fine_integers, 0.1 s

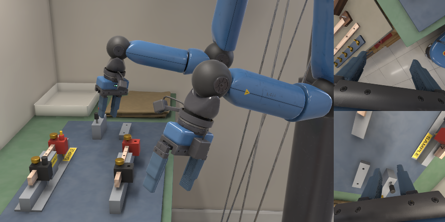R 495 -268 138, 20 -6 -98, 91 38 16, 34. L 411 275 189, 37 7 -93, -82 -45 -36, 94. Base. Camera 562 908 597, -21 -91 -36, -98 22 0
49452,-26823,13777,16430,24403,960,3407,41114,27463,18886,-24392,14831,-4227,9400,0,0,0

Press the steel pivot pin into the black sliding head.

50562,-30078,13809,11445,26499,382,3407,41109,27458,18888,-24391,14829,-4225,9400,1,0,-1
